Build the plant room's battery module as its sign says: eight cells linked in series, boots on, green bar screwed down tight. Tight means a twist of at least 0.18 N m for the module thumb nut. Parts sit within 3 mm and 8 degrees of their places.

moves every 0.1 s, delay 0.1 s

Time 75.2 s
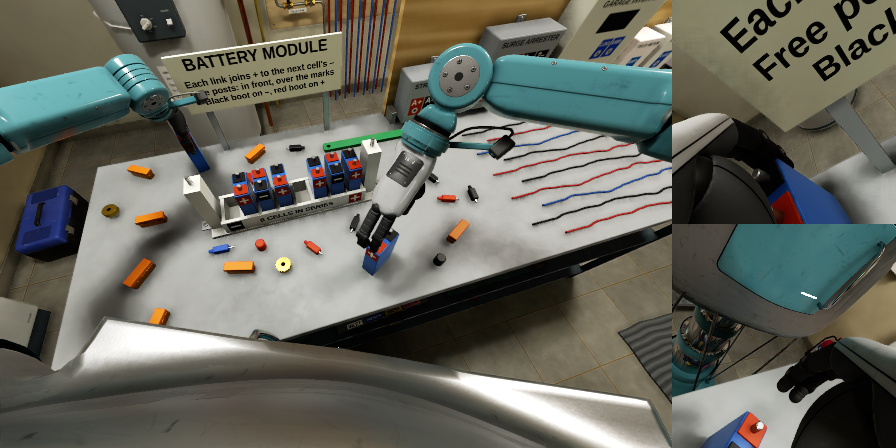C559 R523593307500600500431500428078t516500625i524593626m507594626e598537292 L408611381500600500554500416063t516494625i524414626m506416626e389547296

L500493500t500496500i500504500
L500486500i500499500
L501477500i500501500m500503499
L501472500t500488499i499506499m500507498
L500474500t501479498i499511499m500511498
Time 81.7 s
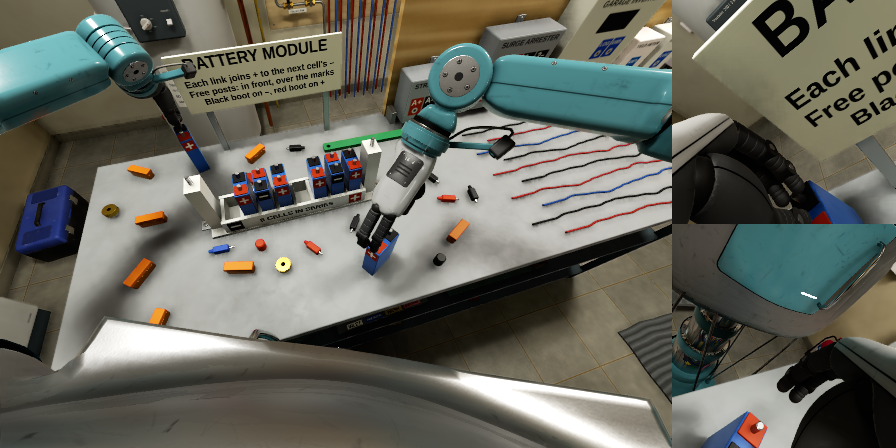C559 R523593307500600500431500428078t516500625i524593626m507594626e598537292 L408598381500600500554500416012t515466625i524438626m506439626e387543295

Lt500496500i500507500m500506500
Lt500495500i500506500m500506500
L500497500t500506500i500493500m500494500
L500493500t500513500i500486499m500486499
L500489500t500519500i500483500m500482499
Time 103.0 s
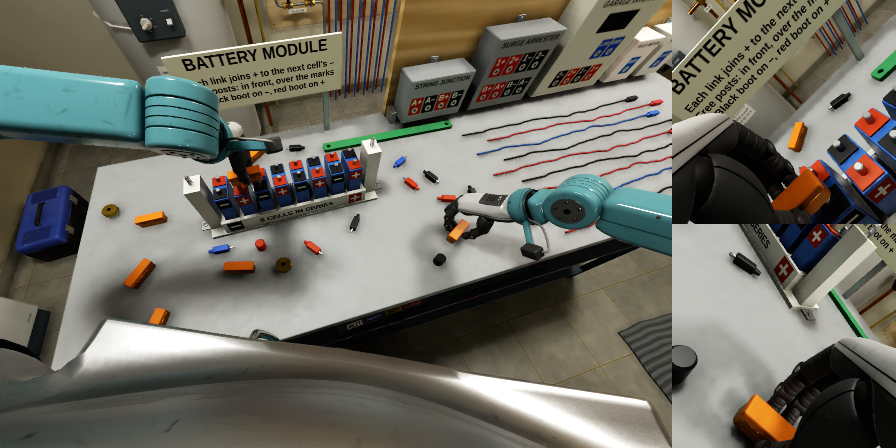C559 R572629325500600500429500570019t515529624i524563625m506562626e628549257 L458593336500600499525499403014t516467624i523438625m506439625e393533301

Ri500495500m500501499 L498509501500500499500i499510496
Rt500509498i499497499m500495498 L498510501
R500499499t501520494i499494497m499490496 L499508500t501477491
R500495499t503527491i498491496m499487495e501494501 L501507500
R500490500i498490496 L500508500
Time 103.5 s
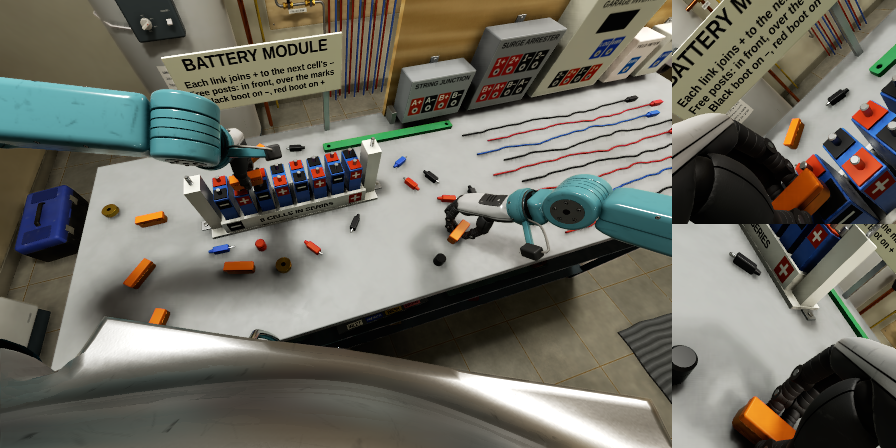C559 R572629325500600500429500570016t515529624i524560625m507560625e628549257 L458597336501600500525499403014t516467624i523438624m506439624e392535300

R500483501i498489496m499487494 L499509500
R500480500t502524491 L499508499500499500500
R500482500 L500508499
R500488501 L500510499
R499494501 L499510499
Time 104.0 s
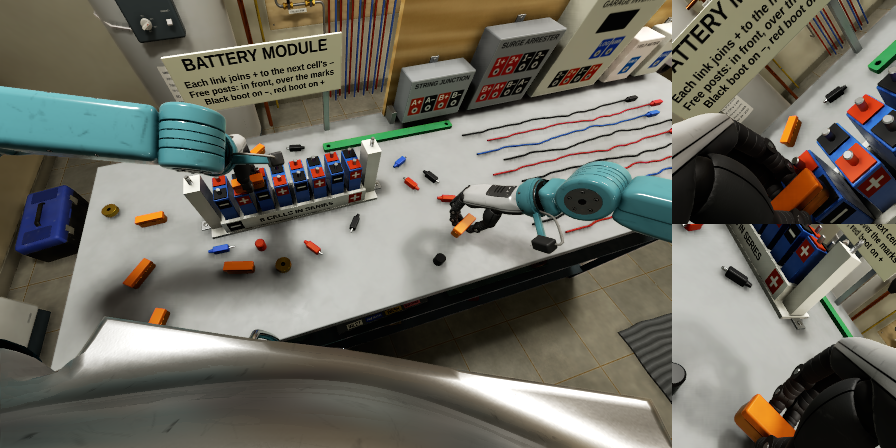C559 R572622325500600500429500570014t516531624i523561625m505560625e629545256 L458600337501600500526500403013t515467624i523438624m506439624e393537301

R499497501 Lt503476491i499509498m500510497
hold
hold
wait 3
R500500502
Rt501523491
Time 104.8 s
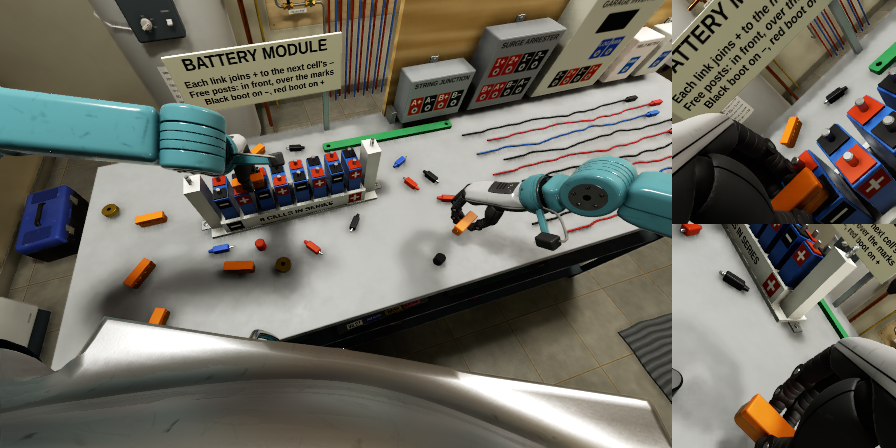C558 R571619325500600500429500570014t516531624i523561625m505560625e629545256 L458600337501600501526501404013t516467624i524438625m506439624e392537301

hold
R499499501
hold
L499508499t501488496i499505498m500505498
L500503499499500500500t500499500i500501500m500501500
L500501499500500500500t500501500i500499500m500499500
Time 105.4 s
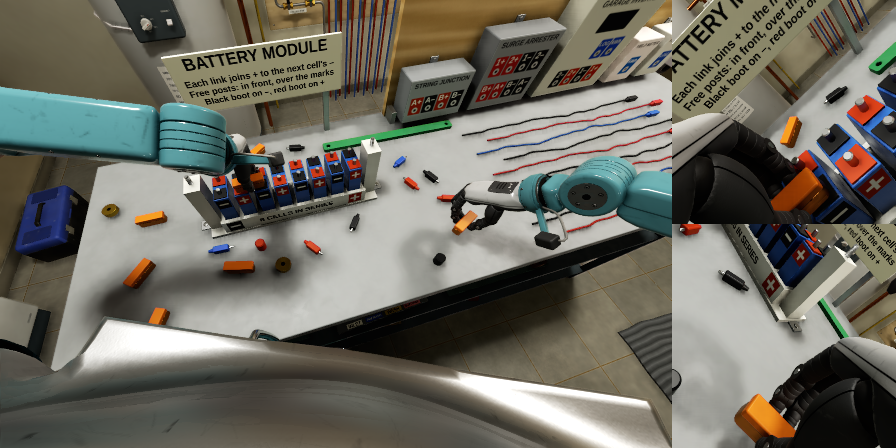C559 R571619325500600500429500570014t516531624i523561625m505560625e629545256 L458600337501600501526500404014t516467624i524438624m506439624e392537301

L500501500t500501500i500498500m500499500
L500500500t500501500i500498500m500498500
Rt500523492 L500499500t500502500i500497500m500497500
L500494500t500503500i500497500m500496500
L500487500i500498500
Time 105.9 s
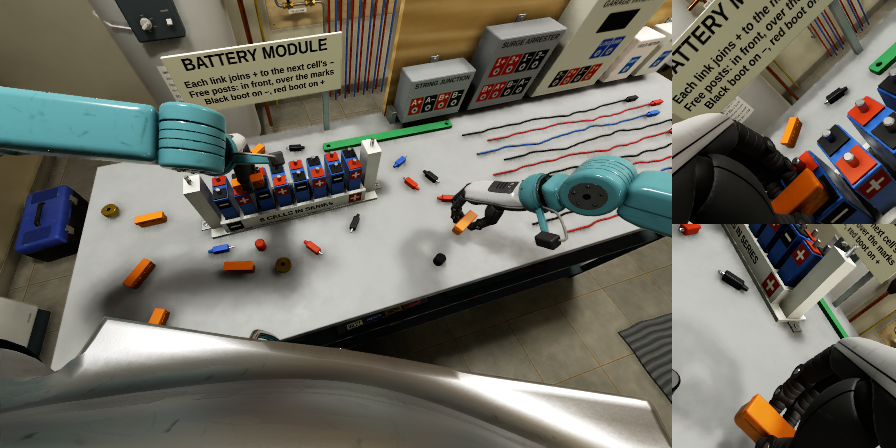C559 R571619325500600500429500570014t515531624i523561625m505560625e629545256 L458599337501600501526500404020t515470624i524434625m506436625e393537301

L500480502500499500500t500505500i500496500m500496500
L499474505500496500500t500506500m500495501e501486501
L497477512500492500500i500496501e506486504
L496489520500487501500
L495501526499483501500
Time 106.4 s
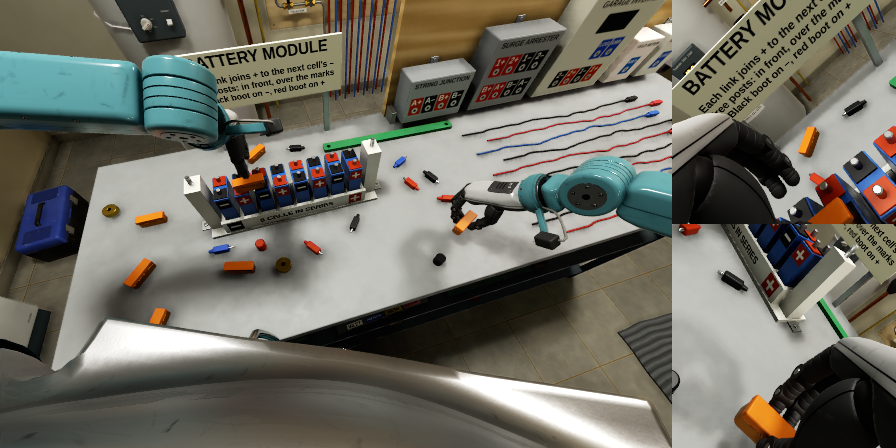C559 R572620325500600500429500570014t515530624i523560625m505560625e629545256 L457589340501600501534500406033t515477624i524429625m506429625e393532302

L494508528500482500500
L494511528500482500500
L494513528500481500500
L494515530500481500500
L493520532500482501500e521508512
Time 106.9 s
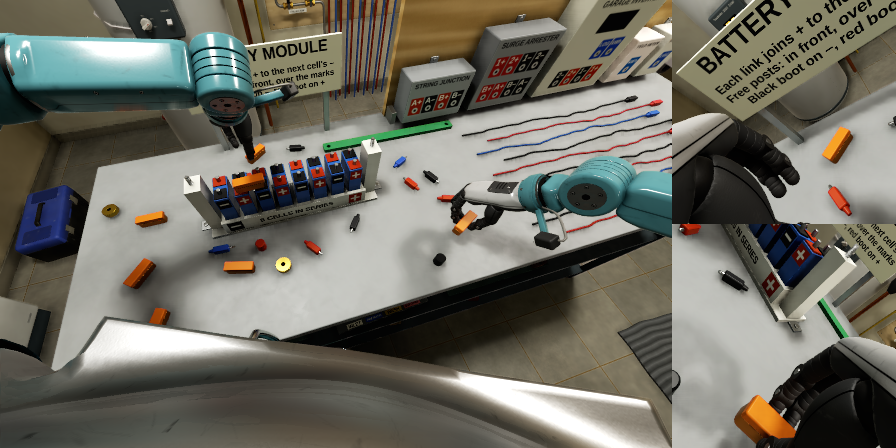C559 R572620325500600500429500570014t515530624i523560625m505560625e629545256 L454594355501600500564499423034t515477624i524428626m506429625e402535308

L491527535500483501500e524511512
L491536537501484500500e526518511
L491542536501488500500e527522509
L492542531501493500500e525522507
L493535523501497500500
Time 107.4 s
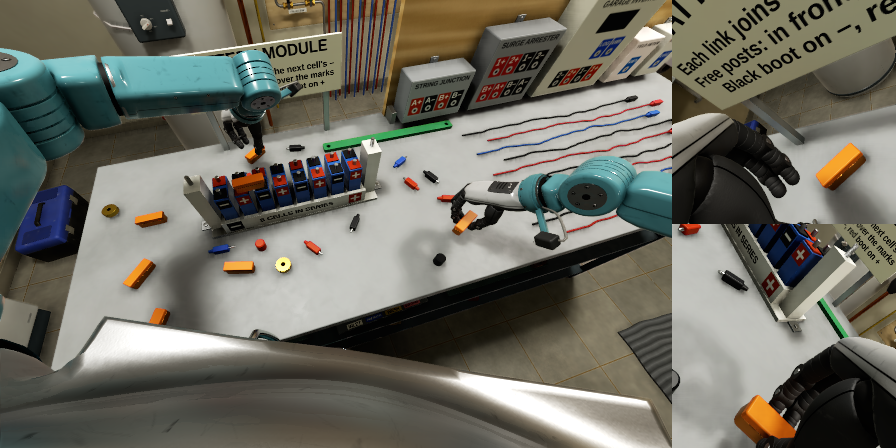C559 R572620325500600500429500570014t515530624i523560625m505560625e629545256 L450611374500600499582499443034t515477624i524428626m506429625e415542314

L495526515
L497516508
L499507503
hold
hold
